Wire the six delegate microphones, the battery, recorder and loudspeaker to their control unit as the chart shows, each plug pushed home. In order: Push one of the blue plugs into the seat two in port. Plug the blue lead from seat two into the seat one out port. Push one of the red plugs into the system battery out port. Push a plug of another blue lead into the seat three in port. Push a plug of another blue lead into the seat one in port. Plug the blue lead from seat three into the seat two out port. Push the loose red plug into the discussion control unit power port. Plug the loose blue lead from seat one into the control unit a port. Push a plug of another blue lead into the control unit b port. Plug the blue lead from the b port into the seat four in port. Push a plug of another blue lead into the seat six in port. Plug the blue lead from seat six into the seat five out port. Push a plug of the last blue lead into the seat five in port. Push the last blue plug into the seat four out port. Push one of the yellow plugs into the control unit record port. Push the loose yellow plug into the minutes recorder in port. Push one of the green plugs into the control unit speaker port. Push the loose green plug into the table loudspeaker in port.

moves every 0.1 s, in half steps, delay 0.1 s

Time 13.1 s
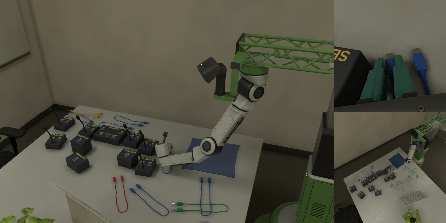C531 R482823683503553585600500497015e548760597

hold
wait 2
R509472495498500504500
R516442488497504511500
R519420485489510527500
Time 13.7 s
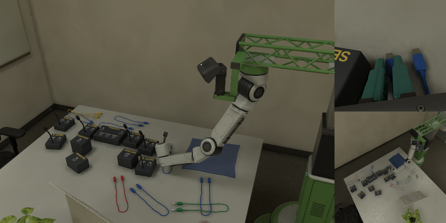C531 R483821683502553585600501497014e549761595

R519418491483518541500e517492440
R513428496480522546500
R503446500479526548500
R497460506476528548500
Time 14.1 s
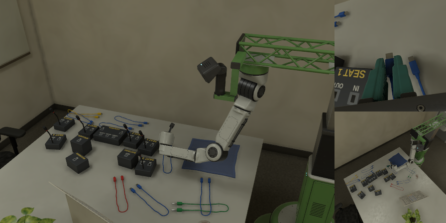C531 R486806680497560580597522487014e553760583

R494468508476528548500
R490474510475528546500
R487478510475528543500e452462488
R483482511475530543500e449458493
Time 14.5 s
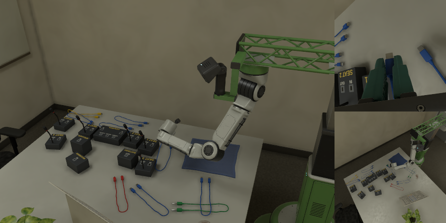C531 R485798682487572568576551460014e546754579

R481486512472530543500e449458502
R478488512471530542500e447456509
R476490512471532539500e447456514
R473494512469534537500e446454521
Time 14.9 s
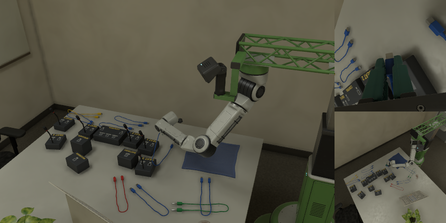C531 R481795684477579557546560435014e535745579

R469496513468534536500e446452527
R464498515467532535500e447450534
R461500515465534533500
R453504514464534532500
